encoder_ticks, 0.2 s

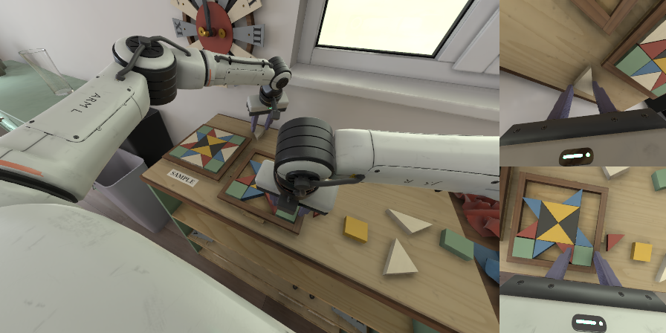R joints 97 5 -92 111 -102 91 105, 381 48 54, 32 0 -95, 1 -100 0, 56. L joints 101 20 -116 57 86 -73 81, 684 265 42, 31 29 -90, -68 74 0, 48. Torso joints 295. Base. Head 27 46. Camera 142 36 425, 62 31 -72, 45 -89 0
3149,2103,1003,3307,883,3088,3245,56,3202,2278,733,2695,3023,1218,2969,48,295,0,0,2048,2354,2575

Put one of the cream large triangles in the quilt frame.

3159,2118,1017,3315,903,3099,3241,56,3220,2281,743,2701,3028,1196,2964,43,295,0,0,2048,2355,2574
